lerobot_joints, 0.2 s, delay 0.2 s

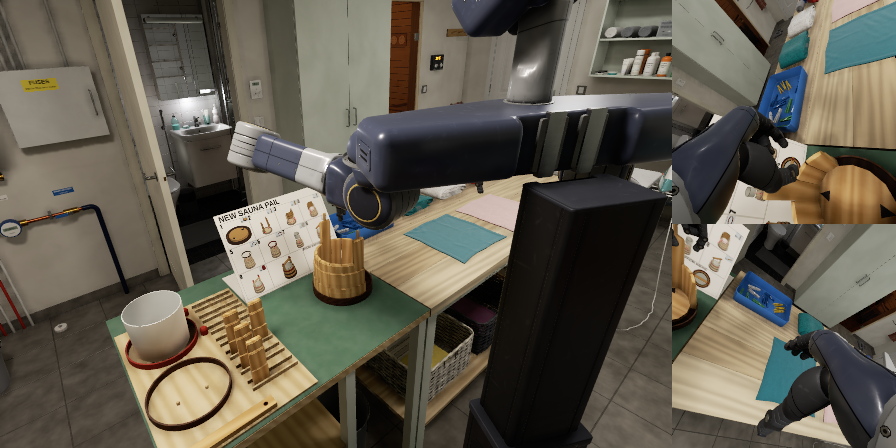R joints 54 67 -64 109 57 -87 23, 500 -201 1232, 0 0 -100, 95 30 0, 96, tips 15 -12 123, 21 106 124, 4 106 125, -13 107 122, -28 104 102. L joints 40 96 -115 79 93 -28 13, 613 164 1127, 3 -3 -100, -88 48 -4, 15, tips 15 -26 124, 15 -67 125, 7 -43 74, -10 -40 66, -22 -39 60. Torso joints 791. Base. Camera -469 395 1645, 88 -17 -45, -21 -98 -4
{"right_j1.pos": 54.3, "right_j2.pos": 66.6, "right_j3.pos": -64.3, "right_j4.pos": 109.1, "right_j5.pos": 57.1, "right_j6.pos": -86.7, "right_j7.pos": 23.3, "right_grip.pos": 100, "right_thumb_x.pos": 15.0, "right_thumb_y.pos": -12.0, "right_thumb_z.pos": 123.1, "right_index_x.pos": 21.1, "right_index_y.pos": 105.7, "right_index_z.pos": 124.2, "right_middle_x.pos": 4.0, "right_middle_y.pos": 106.3, "right_middle_z.pos": 125.3, "right_ring_x.pos": -12.5, "right_ring_y.pos": 106.7, "right_ring_z.pos": 121.6, "right_little_x.pos": -28.1, "right_little_y.pos": 104.4, "right_little_z.pos": 102.2, "left_j1.pos": 39.5, "left_j2.pos": 96.2, "left_j3.pos": -115.1, "left_j4.pos": 78.7, "left_j5.pos": 93.5, "left_j6.pos": -27.7, "left_j7.pos": 13.1, "left_grip.pos": 15, "left_thumb_x.pos": 15.0, "left_thumb_y.pos": -25.8, "left_thumb_z.pos": 124.3, "left_index_x.pos": 14.9, "left_index_y.pos": -67.4, "left_index_z.pos": 125.0, "left_middle_x.pos": 6.7, "left_middle_y.pos": -43.3, "left_middle_z.pos": 73.9, "left_ring_x.pos": -10.2, "left_ring_y.pos": -40.0, "left_ring_z.pos": 66.1, "left_little_x.pos": -21.6, "left_little_y.pos": -38.8, "left_little_z.pos": 59.9, "t1.pos": 791.1, "forward.pos": 0.0, "left.pos": 0.0, "turn_left.pos": 0.0}

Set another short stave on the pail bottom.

{"right_j1.pos": 54.3, "right_j2.pos": 66.7, "right_j3.pos": -64.3, "right_j4.pos": 109.0, "right_j5.pos": 57.2, "right_j6.pos": -86.7, "right_j7.pos": 23.3, "right_grip.pos": 100, "right_thumb_x.pos": 14.9, "right_thumb_y.pos": -12.0, "right_thumb_z.pos": 123.1, "right_index_x.pos": 21.1, "right_index_y.pos": 105.6, "right_index_z.pos": 124.3, "right_middle_x.pos": 3.9, "right_middle_y.pos": 106.3, "right_middle_z.pos": 125.3, "right_ring_x.pos": -12.6, "right_ring_y.pos": 106.7, "right_ring_z.pos": 121.6, "right_little_x.pos": -28.2, "right_little_y.pos": 104.3, "right_little_z.pos": 102.2, "left_j1.pos": 54.2, "left_j2.pos": 88.9, "left_j3.pos": -104.5, "left_j4.pos": 83.4, "left_j5.pos": 107.7, "left_j6.pos": -39.2, "left_j7.pos": -26.1, "left_grip.pos": 15, "left_thumb_x.pos": 15.0, "left_thumb_y.pos": -25.9, "left_thumb_z.pos": 124.3, "left_index_x.pos": 14.7, "left_index_y.pos": -67.2, "left_index_z.pos": 125.0, "left_middle_x.pos": 6.7, "left_middle_y.pos": -43.4, "left_middle_z.pos": 74.2, "left_ring_x.pos": -10.2, "left_ring_y.pos": -39.8, "left_ring_z.pos": 66.2, "left_little_x.pos": -21.4, "left_little_y.pos": -38.7, "left_little_z.pos": 60.0, "t1.pos": 790.6, "forward.pos": 0.0, "left.pos": 0.0, "turn_left.pos": 0.0}
